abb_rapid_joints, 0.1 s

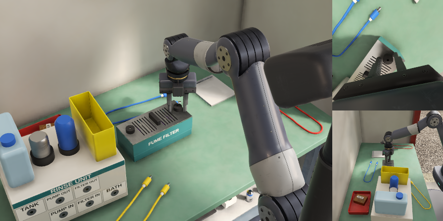R joints 15 45 68 0 68 26, 577 -139 96, -1 0 -100, -65 -76 1, 36. Torso joints 424. Base. Camera -229 624 1037, 57 -50 -65, -67 -75 0
MoveAbsJ [14.9,45.1,67.6,-0.4,67.5,25.9], vmax, fine, tool0;
g_MoveTo 36.3;
Set_torso [423.8];
Set_base [0.0,0.0,0.0];

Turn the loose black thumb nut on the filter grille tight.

MoveAbsJ [14.9,45.1,67.5,-0.4,67.6,-1.5], vmax, fine, tool0;
